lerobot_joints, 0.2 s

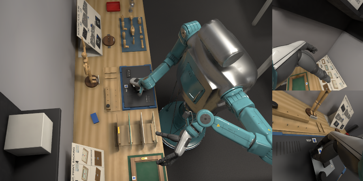R joints 5 9 -26 102 -28 -99 87, 383 -241 52, 0 1 -100, 42 -91 -1, 8, tips 7 30 123, 17 61 125, 6 45 63. L joints -16 120 45 125 65 -72 156, 510 309 609, 79 -37 -49, -37 -92 11, 96, tips 15 12 123, 21 -106 124, 4 -106 125. Torso joints 392. Base. Camera 705 472 1591, -19 -40 -90, -92 38 3
{"right_j1.pos": 4.9, "right_j2.pos": 9.4, "right_j3.pos": -25.7, "right_j4.pos": 102.4, "right_j5.pos": -28.0, "right_j6.pos": -98.6, "right_j7.pos": 86.6, "right_grip.pos": 8, "right_thumb_x.pos": 7.1, "right_thumb_y.pos": 30.2, "right_thumb_z.pos": 123.3, "right_index_x.pos": 16.9, "right_index_y.pos": 61.1, "right_index_z.pos": 125.1, "right_middle_x.pos": 6.3, "right_middle_y.pos": 44.9, "right_middle_z.pos": 62.7, "left_j1.pos": -15.9, "left_j2.pos": 120.0, "left_j3.pos": 45.4, "left_j4.pos": 124.8, "left_j5.pos": 64.7, "left_j6.pos": -71.7, "left_j7.pos": 155.8, "left_grip.pos": 100, "left_thumb_x.pos": 15.2, "left_thumb_y.pos": 12.0, "left_thumb_z.pos": 123.1, "left_index_x.pos": 21.2, "left_index_y.pos": -105.6, "left_index_z.pos": 124.2, "left_middle_x.pos": 4.1, "left_middle_y.pos": -106.2, "left_middle_z.pos": 125.3, "t1.pos": 391.6, "forward.pos": 0.0, "left.pos": 0.0, "turn_left.pos": 0.0}

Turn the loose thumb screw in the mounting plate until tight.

{"right_j1.pos": 5.8, "right_j2.pos": 8.9, "right_j3.pos": -26.0, "right_j4.pos": 101.5, "right_j5.pos": -28.2, "right_j6.pos": -100.7, "right_j7.pos": 89.0, "right_grip.pos": 0, "right_thumb_x.pos": 28.0, "right_thumb_y.pos": 63.1, "right_thumb_z.pos": 109.3, "right_index_x.pos": 21.1, "right_index_y.pos": 32.7, "right_index_z.pos": 111.9, "right_middle_x.pos": 6.3, "right_middle_y.pos": 44.6, "right_middle_z.pos": 62.9, "left_j1.pos": -16.1, "left_j2.pos": 120.1, "left_j3.pos": 45.3, "left_j4.pos": 124.6, "left_j5.pos": 64.6, "left_j6.pos": -71.5, "left_j7.pos": 155.7, "left_grip.pos": 100, "left_thumb_x.pos": 15.2, "left_thumb_y.pos": 12.0, "left_thumb_z.pos": 123.1, "left_index_x.pos": 21.2, "left_index_y.pos": -105.6, "left_index_z.pos": 124.2, "left_middle_x.pos": 4.1, "left_middle_y.pos": -106.2, "left_middle_z.pos": 125.3, "t1.pos": 391.5, "forward.pos": 0.0, "left.pos": 0.1, "turn_left.pos": 0.0}
